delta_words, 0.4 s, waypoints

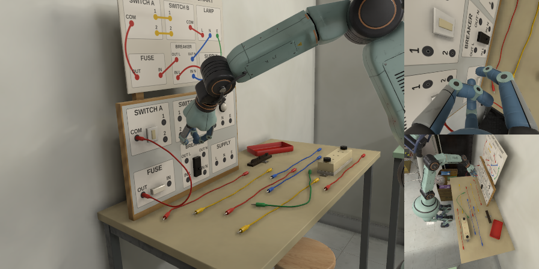R -48 210 920, -33 72 60, 27 69 -68, 26, tips 0 28 102, 15 9 147, -15 8 147. Base. Camera 425, -1 21 98, 100 6 0

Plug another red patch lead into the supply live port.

R right 75 down 65 away 90 tipnear 1 cw 25 tipright 1 close 1t500500500i500500500m500500500 B500500500
